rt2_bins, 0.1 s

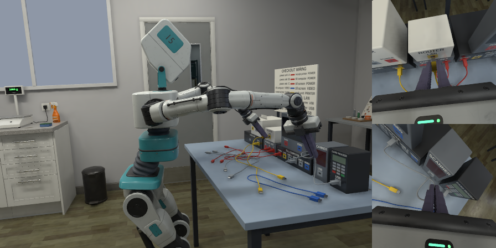R 709 -290 133, 43 15 -89, 67 -71 21, 3. L 649 190 122, 61 11 -79, 17 -99 -1, 15. Base. Camera 192 -1325 444, -1 99 -15, 100 0 -5

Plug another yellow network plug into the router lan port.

0 128 128 128 128 128 128 255 130 128 128 128 126 128 255 128 128 128
